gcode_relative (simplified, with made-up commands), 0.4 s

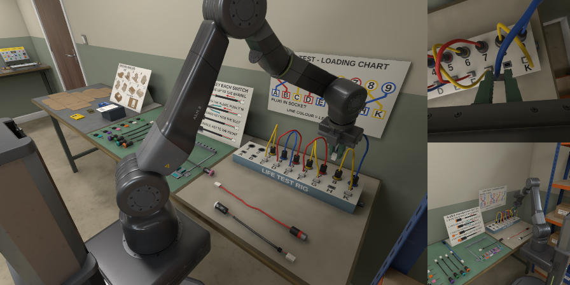R 587 -314 191, 33 -3 -94, -19 -98 -4, 16. Base. Camera -144 -414 605, 65 56 -51, 65 -76 -2

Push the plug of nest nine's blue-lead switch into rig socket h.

G91 G1 X4.0 Y-14.5 Z-80.1 A-2.1 B-7.9 C9.5 S0.1
